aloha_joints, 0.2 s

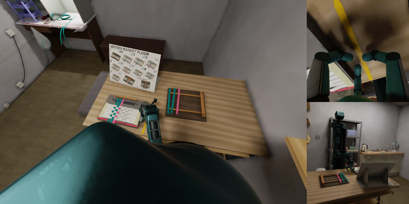R joints -54 2 109 9 -72 169, 285 316 13, -2 2 -100, -41 -91 -1, 26, tips 0 -22 137, 18 10 136, -18 11 136. Torso joints 705. Base. Head 44 58. Camera 79 48 766, 38 37 -85, 70 -71 0
[-0.939, 0.041, 1.904, 0.165, -1.251, 2.950, 0.17, 0.000, -0.022, 0.137, 0.018, 0.010, 0.136, -0.018, 0.011, 0.136, 0.705, 0.000, 0.000, 0.000, 0.776, 1.016]

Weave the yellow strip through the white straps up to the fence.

[-0.936, 0.033, 1.874, 0.169, -1.212, 2.940, 0.18, 0.000, -0.022, 0.137, 0.018, 0.011, 0.137, -0.019, 0.011, 0.137, 0.705, 0.000, 0.000, 0.000, 0.775, 1.015]
